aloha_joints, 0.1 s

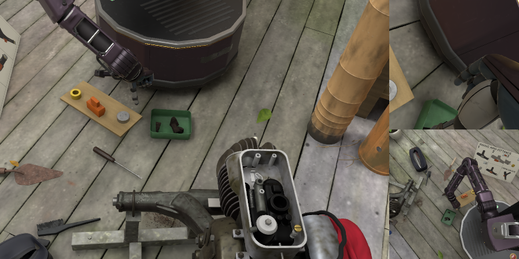R joints 7 87 -53 116 106 -49 -124, 233 -293 132, 23 6 -97, -61 78 -10, 42, tips 13 2 105, 12 77 105, 6 37 62, -8 33 55, -18 33 50. Torso joints 17. Base. Camera 961 -812 1041, -44 47 -76, 63 77 11
[0.116, 1.520, -0.923, 2.026, 1.849, -0.862, -2.163, 0.53, 0.013, 0.002, 0.105, 0.012, 0.077, 0.105, 0.006, 0.037, 0.062, -0.008, 0.033, 0.055, -0.018, 0.033, 0.050, 0.017, 0.000, 0.000, 0.000]

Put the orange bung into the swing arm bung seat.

[0.101, 1.563, -0.937, 2.030, 1.828, -0.944, -2.296, 0.53, 0.013, 0.002, 0.105, 0.012, 0.077, 0.105, 0.006, 0.037, 0.062, -0.008, 0.034, 0.055, -0.017, 0.033, 0.050, 0.017, 0.000, 0.000, 0.000]
